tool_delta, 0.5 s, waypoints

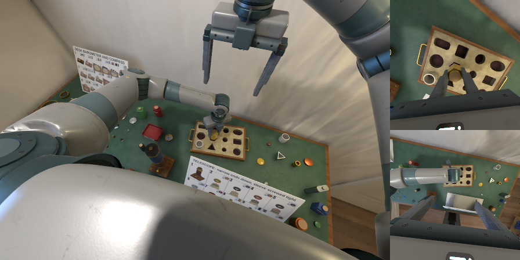R 98 285 306, 0 100 0, 94 0 -34, 128. L 106 733 390, 0 100 0, 94 0 33, 39. Base. Camera 812, 0 87 49, 100 0 0

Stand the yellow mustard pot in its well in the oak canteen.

R500500500 L500501506500500500490 B500500500
